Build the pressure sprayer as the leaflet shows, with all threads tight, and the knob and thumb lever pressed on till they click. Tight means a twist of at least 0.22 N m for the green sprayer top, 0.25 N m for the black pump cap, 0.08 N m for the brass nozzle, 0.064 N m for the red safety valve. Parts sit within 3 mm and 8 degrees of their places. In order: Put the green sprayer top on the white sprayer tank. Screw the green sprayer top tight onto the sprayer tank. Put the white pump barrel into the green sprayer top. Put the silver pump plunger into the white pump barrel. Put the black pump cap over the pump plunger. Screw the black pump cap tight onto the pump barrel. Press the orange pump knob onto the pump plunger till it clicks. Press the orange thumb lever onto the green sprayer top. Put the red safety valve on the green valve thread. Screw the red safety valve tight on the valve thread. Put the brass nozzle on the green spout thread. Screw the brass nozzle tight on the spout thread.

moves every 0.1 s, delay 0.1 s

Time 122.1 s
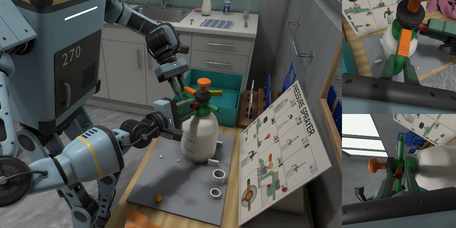C533 R519606425576500565519596478027e416603343 L514611445543576451424500435021e498590547

R500500500501500501473
hold
hold
hold
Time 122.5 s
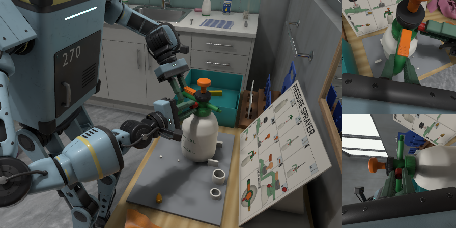C533 R519606425576500565519596479015e416603343 L514611445543576451424500435021e498590547

R500500500503500503500
R500500500518500516500
R500500501535500530500
R500501501543500536500
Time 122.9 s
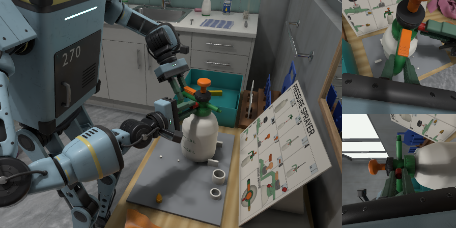C533 R519606425576500565508599490014e416603343 L514611445543576451424500435021e498590547

R500501501544500537500
R500500500544500538500
R500500500545500538500e496509507
R501500501545500537500
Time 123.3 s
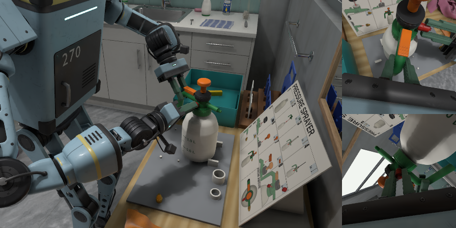C533 R519606425576501565456574551014e415604344 L514611445543576451424500435021e498590547

R501500501545500537500
R500500501544500537500
R500500501544500537500
R500500501545500537500
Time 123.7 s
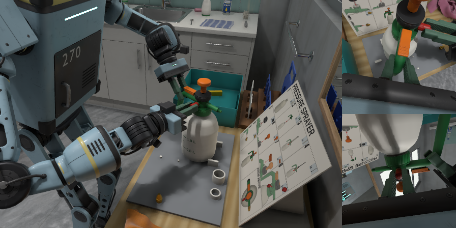C533 R519606425576501565435506576014e412611350 L514611445543576451424500435021e498590547

R501500501545500537500
R501500501544500537500e493517524
R501500501544500537500
R500500501545501537500
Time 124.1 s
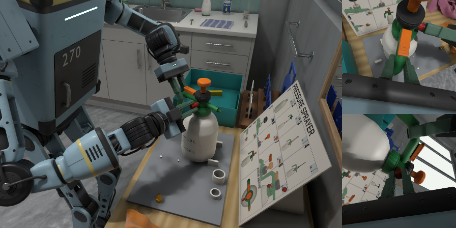C533 R519606425576500565456427552014e408618359 L514611445543576451424500435021e498590547

R500500501545501537500
R501500501544500537500
R501500501544500537500
R501499501545500537500
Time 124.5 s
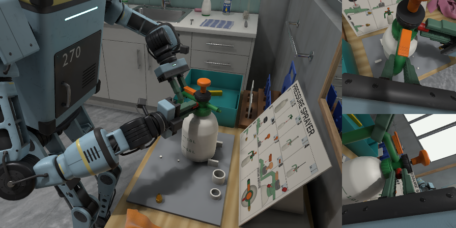C533 R519606425576500565515403482014e406623368 L514611445543576451424500435021e498590547

R500499501545500537500
R500499501544500537500
R501499501543500536500
R501499501538500531500
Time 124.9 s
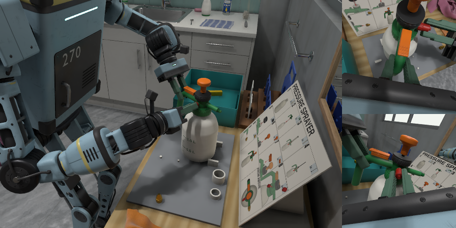C533 R519606425576500565558456432014e405627377 L514611445543576451424500435021e498590547

R501499501530500525500
R500499501523500519500
R500499501517500514500
R500499501509500508500
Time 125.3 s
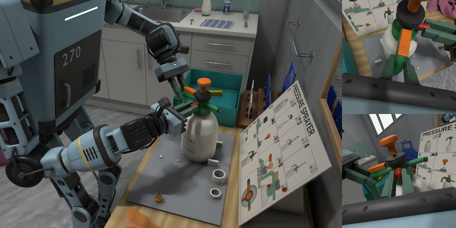C533 R519606425576500565564516425015e404628384 L514611445543576451424500435021e498590547

R500500501
hold
hold
R500500501500500500515
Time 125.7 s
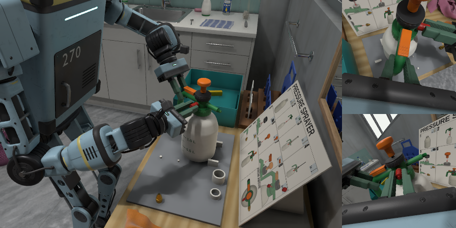C533 R519606425576500565562526426015e404629385 L514611445543576451424500435021e498590547

R500500501500500500512
hold
hold
R494502494498499500500
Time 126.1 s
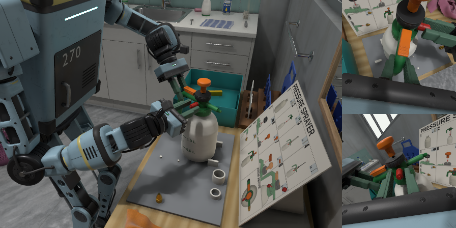C533 R519606425576500565562527426027e404629385 L514611445543576451424500435021e498590547

R483505485496498500500
R477513481489495499511
R479522484481491499500
R484531488472487500500 L503500501500505500500
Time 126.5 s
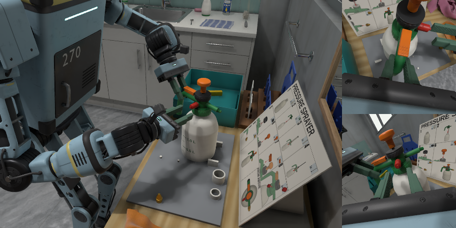C533 R512610419573508568566517427038e399628379 L514611445543576451424501435021e498590547

R488539488464483501500 L508500505500513500500
R489540482459480502500 L512500508500519500500
R487537474458478503500 L513500508500520500500
R485532466458478505500 L513500507500520500500
